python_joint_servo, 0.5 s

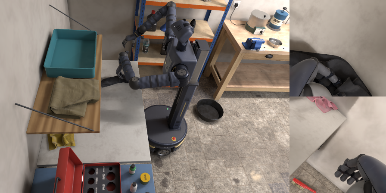R joints 14 120 -48 127 52 -10 55, 395 -441 895, 9 1 -100, 99 10 9, 55, tips 15 12 124, 21 82 125, 4 82 125, -13 82 122, -27 84 109. L joints 77 2 -86 82 75 -90 59, 437 -92 840, -54 20 -82, -76 28 58, 0, tips 16 -42 122, 20 -57 125, 4 -56 124, -13 -52 122, -27 -55 110. Torso joints 630. Base. Camera 598 1382 2204, -17 -66 -73, -99 10 13
right.servo_j([0.245, 2.101, -0.839, 2.214, 0.907, -0.176, 0.955])
right.gripper.move(0.055)
right.move_thumb(0.015, 0.012, 0.124)
right.move_index(0.021, 0.082, 0.125)
right.move_middle(0.004, 0.082, 0.125)
right.move_ring(-0.013, 0.082, 0.122)
right.move_little(-0.027, 0.084, 0.109)
left.servo_j([1.340, 0.030, -1.505, 1.428, 1.311, -1.578, 1.033])
left.gripper.move(0.000)
left.move_thumb(0.016, -0.042, 0.122)
left.move_index(0.020, -0.057, 0.125)
left.move_middle(0.004, -0.056, 0.124)
left.move_ring(-0.013, -0.052, 0.122)
left.move_little(-0.027, -0.055, 0.110)
torso.move(0.630)
base.move(0.000, 0.000, 0.000)

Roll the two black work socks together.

right.servo_j([0.242, 2.104, -0.837, 2.214, 0.910, -0.173, 0.955])
right.move_index(0.021, 0.082, 0.126)
left.servo_j([1.354, 0.027, -1.523, 1.418, 1.330, -1.564, 1.033])
left.move_thumb(0.017, -0.055, 0.117)
left.move_index(0.020, -0.048, 0.122)
left.move_middle(0.004, -0.054, 0.123)
left.move_ring(-0.013, -0.054, 0.122)
left.move_little(-0.028, -0.057, 0.110)
